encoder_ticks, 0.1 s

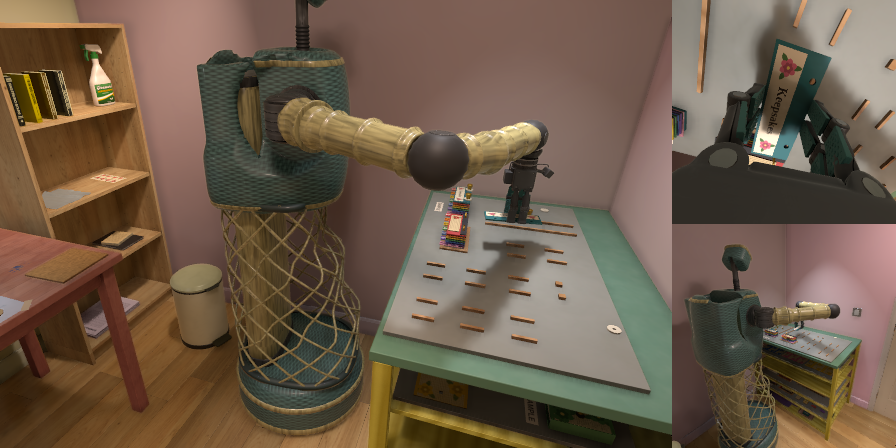R joints 90 41 86 105 -91 -86 64, 733 -124 133, 1 0 -100, -1 -100 0, 57. Torso joints 711. Base. Camera 470 -1342 632, -20 88 -43, 97 23 0
3076,2517,3022,3240,1011,1074,2779,57,711,0,0,2048

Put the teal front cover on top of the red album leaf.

3077,2526,3022,3281,1010,1076,2595,48,711,0,0,2048
